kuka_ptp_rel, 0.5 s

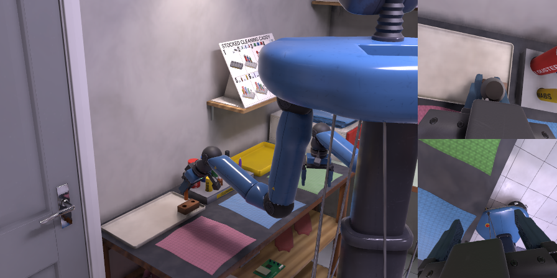R joints -32 30 73 0 -102 32, 527 69 92, 0 0 -100, 0 -100 0, 94. L joints 49 0 108 -4 -71 7, 386 596 109, 35 51 -79, 83 -56 0, 19. Torso joints 717. Base. Camera -1204 334 938, 93 10 -36, 11 -99 0

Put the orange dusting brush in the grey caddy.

R: PTP_REL {A1 -0.05, A2 0.03, A3 -0.05, A4 -0.03, A5 0.01, A6 0.04}
L: PTP_REL {A1 -14.30, A2 -2.71, A3 4.87, A4 -8.81, A5 -4.26, A6 13.51}
L: GRIP(0.0)
